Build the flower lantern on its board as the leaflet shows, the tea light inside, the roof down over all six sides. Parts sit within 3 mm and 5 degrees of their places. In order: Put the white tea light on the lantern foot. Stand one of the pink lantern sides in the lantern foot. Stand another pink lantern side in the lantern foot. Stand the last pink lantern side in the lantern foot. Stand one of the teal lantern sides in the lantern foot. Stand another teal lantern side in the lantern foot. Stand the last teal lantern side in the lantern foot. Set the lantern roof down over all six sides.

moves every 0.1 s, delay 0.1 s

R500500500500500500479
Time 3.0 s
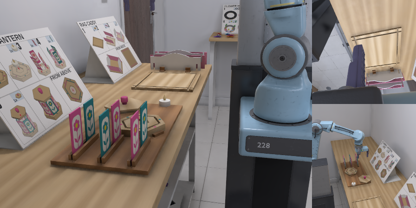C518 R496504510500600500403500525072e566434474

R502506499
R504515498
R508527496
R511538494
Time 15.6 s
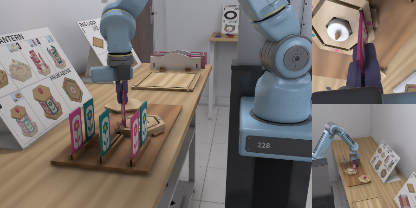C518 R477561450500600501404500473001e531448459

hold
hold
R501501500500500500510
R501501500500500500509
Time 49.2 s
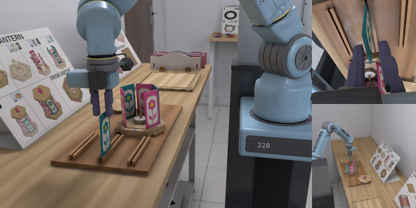C518 R473556412500600500403500525018e531453436

R493519502
R494510502
hold
hold
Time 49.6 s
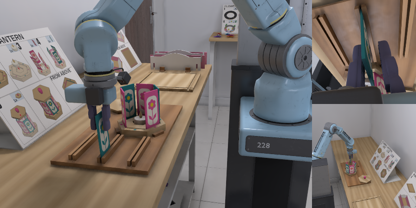C518 R470563413500600500403500525018e525457435

R500499499500500500482
hold
R500500500
hold
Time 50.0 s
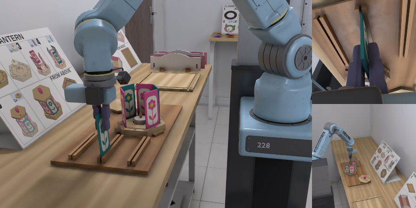C518 R470563413500600500403500525003e525457435

hold
hold
R500499500
R500494500
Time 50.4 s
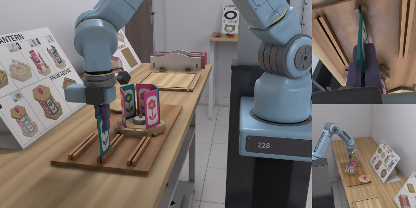C518 R470563413500600500403500525001e525457435

R500487500
R500481500
R501480501500501500500
R503487504500507500500
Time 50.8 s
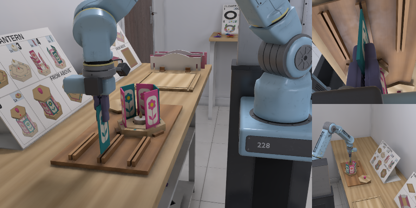C518 R470557413500600500403500525001e528455436

R504495508500515499500
R505500510500519499500
R506500511500519500500
R506500510500518500500
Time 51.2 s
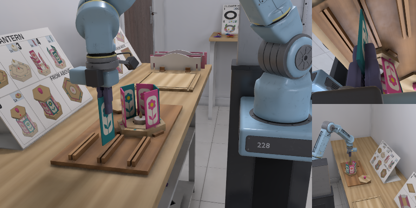C518 R472555416501600500411501546001e531452437

R505500510500518500500
R505500510501518500500
R506500510501519500500
R506500510500519500500
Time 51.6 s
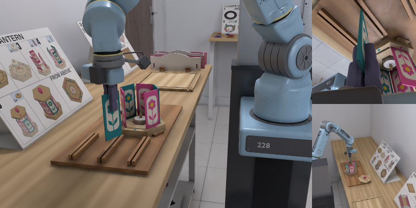C518 R475555421500600500427500569001e533451437

R506500511500518500500
R505500510500518500500
R505500510500519500500
R505500510500518500500
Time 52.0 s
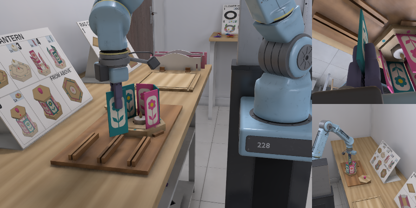C518 R477555425500600500450500587001e536449437

R506500510500518500500
R506500510500519500500
R506500510500518500500
R506501510500518499500
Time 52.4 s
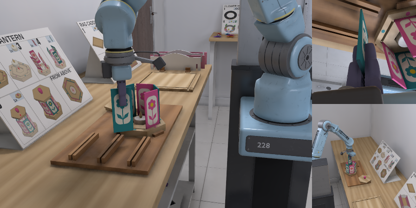C518 R480555430500600499477501597001e538448436

R505501510501519499500
R505501511501519500500
R506501510500518500500
R506501510500518500500
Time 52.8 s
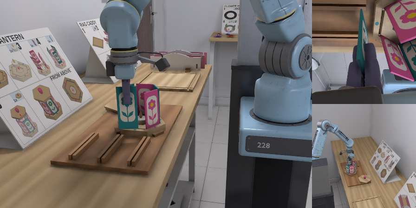C518 R482555434500600500505500600001e540447436

R506501511500517500500
R506501512500511500500
R507501513
R505501508
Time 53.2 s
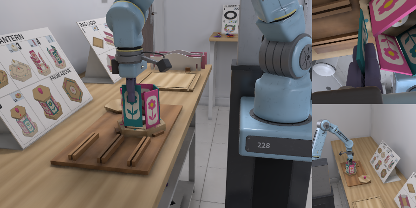C518 R485556439501600500525500597001e541446436

hold
hold
hold
R500503502
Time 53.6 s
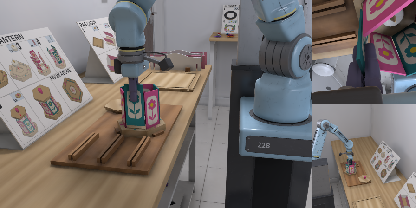C518 R486556441501600500525500597001e541446437

R499506503
R499508503
R500509501
R501510500
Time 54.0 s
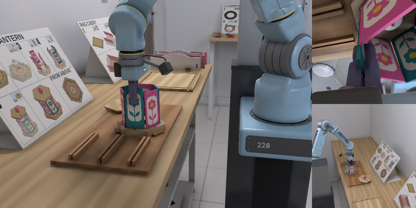C518 R485558442501600500525500597001e539447437

R500512500
R500508500
R500502500
hold
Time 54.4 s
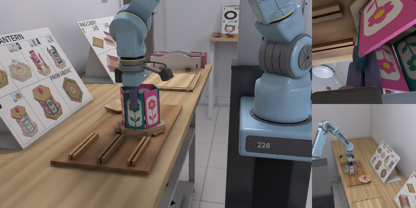C518 R486562442500600500524500597001e537448437

R500501500500501500500
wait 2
R500501499500500500510
R499501499500500500509
R499499498
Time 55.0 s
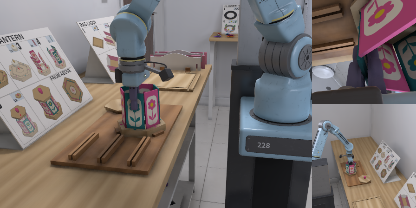C518 R485562441500600500525500597010e537448436

R499495498
R500485498
R500476499
R500470499
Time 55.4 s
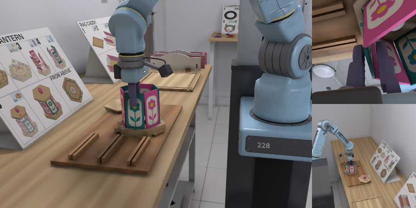C518 R485557441500600500525500597015e539447437

R499471503500500500522
R495482521
R491494540
R488500551
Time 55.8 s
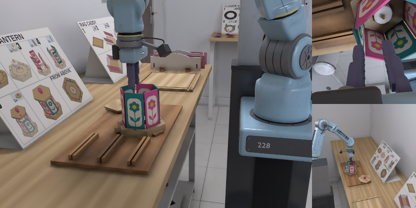C518 R484548447500600500525500597028e545443440

R489500552
R489501552
R489505551
R490516548
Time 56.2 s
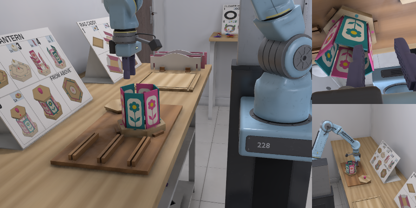C518 R479548469500600500525500597037e539445449

R491527542
R492534536
R493535531
R495529524500501500500
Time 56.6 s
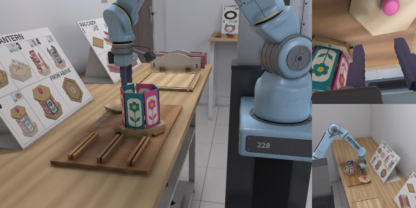C518 R475560487500600500525500597037e527451458

R497521516
R499510508500500500500
hold
R500500500
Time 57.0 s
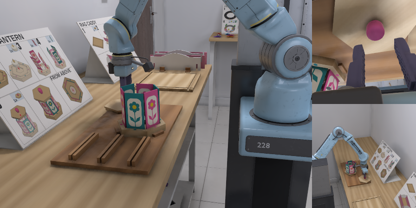C518 R473568493501600499525501597037e519457463

hold
R499501500
R496506500
R493511501501500500500
R495514501
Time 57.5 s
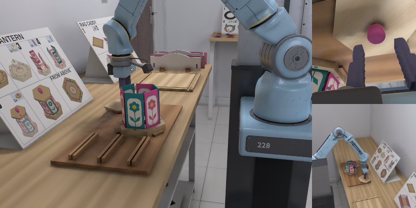C518 R472569493501600500525500597037e518458463

R498514500
R501513503
R501510505
R502506505
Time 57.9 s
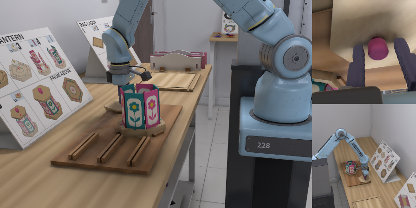C518 R471575494501600500525500597037e514462464

hold
hold
R500500499500500500477
hold
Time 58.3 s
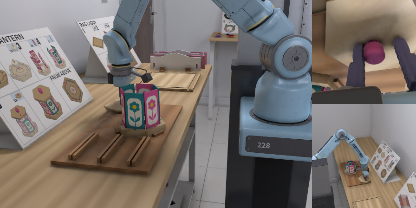C518 R472576495501600500525500597037e514462465

hold
hold
hold
hold
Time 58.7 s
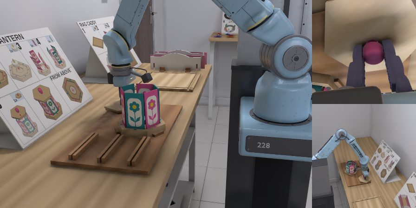C518 R472576494501600500525500597022e514462465

R500499500
R499494500
R499488501
R500483500
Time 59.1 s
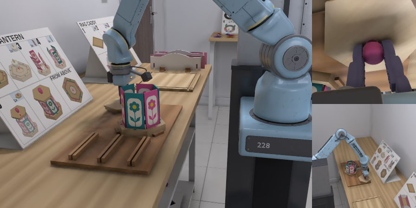C518 R472575494501600500525500597022e514462465

R500479499500501500500
R502471492500506500500
R505463485500511500500
R507457479500515500500
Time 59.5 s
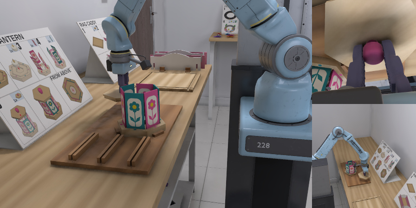C518 R472564492500600500531500595022e519457462

R507454477500517500500
R509457471500517500500
R511465465499517500500
R514479457499517499500
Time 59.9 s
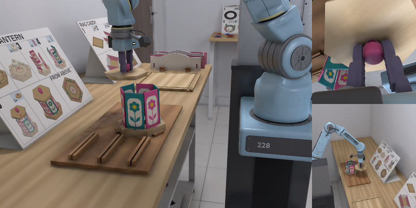C518 R476545481500600500554500584022e533447453

R515494451500516499500
R515504450500511500500
R515508453
R512509464500501500500
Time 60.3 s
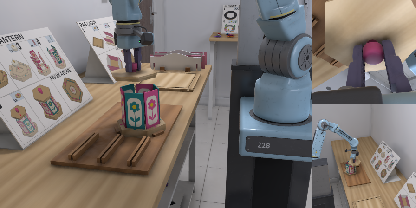C518 R483543460500600500570500572022e544443443

R508508475
R504504487
hold
R500500500
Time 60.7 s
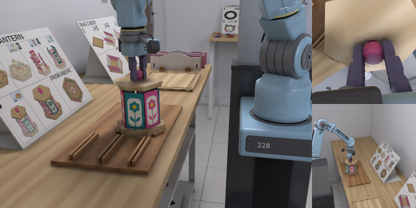C518 R486545451500600500570500572022e547443439

hold
hold
R500503500
R500506499
R500507499
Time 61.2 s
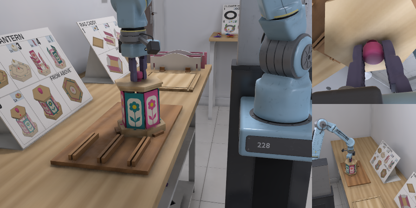C518 R486546451500600500570500572022e547443439

R500507500
R501507500
R502506499
R502503499
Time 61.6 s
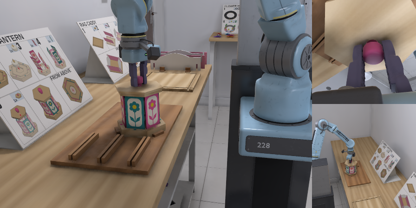C518 R486549451500600500570500572022e545444438

hold
hold
R500501499
R500501499499500500515
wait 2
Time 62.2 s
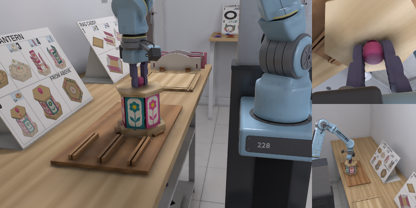C518 R487549450500600500570500572022e545444438

hold
R499499500
R498493498
R498486497
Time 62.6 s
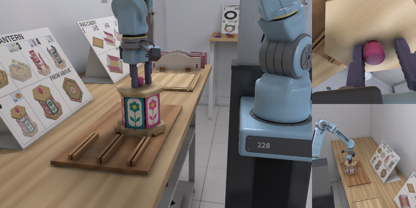C518 R486550450500600499570500572037e545444438

R499479498
R500472500
R504465501
R509462502
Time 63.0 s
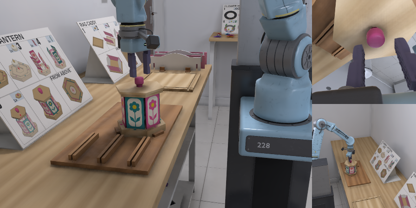C518 R486541450500600499570500572037e550441440

R517465505
R524471507
R524479506
R518487504
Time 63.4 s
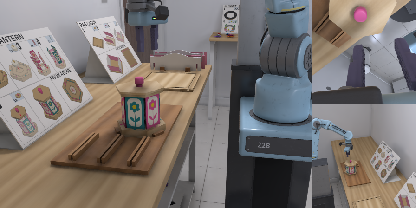C518 R493526452500600499570500572037e564435449

R509495502
hold
hold
R500500500
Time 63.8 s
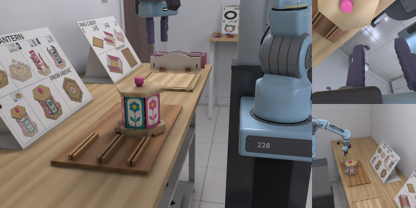C518 R498522453500600499570500572037e570433454

hold
hold
hold
hold
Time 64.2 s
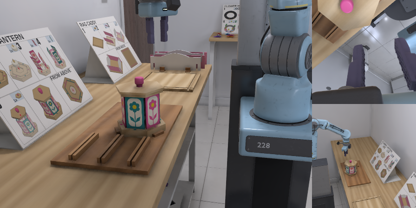C518 R498522453500600499570500572037e570433454

hold
hold
hold
hold
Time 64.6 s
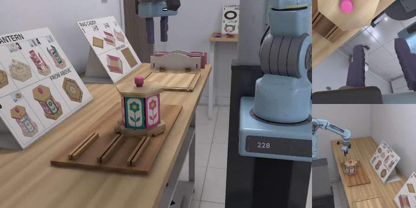C518 R498522453500600499570500572037e570433454

done
